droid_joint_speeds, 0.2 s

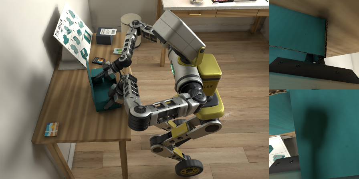R joints 89 44 -100 121 22 -65 86, 536 -108 49, 86 17 -48, -20 98 -1, 2. L joints 105 28 -107 120 57 -85 107, 471 93 35, 64 12 -76, -19 98 -1, 9. Torso joints 207. Base. Camera 357 860 985, -4 -68 -73, -100 6 0

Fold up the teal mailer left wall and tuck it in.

[0.00, 0.00, 0.00, 0.00, 0.00, 0.00, 0.00, 1.00, 0.00, 0.00, 0.00, 0.00, 0.00, 0.00, 0.00, 0.94, 0.000, 0.000, 0.000, 0.00]
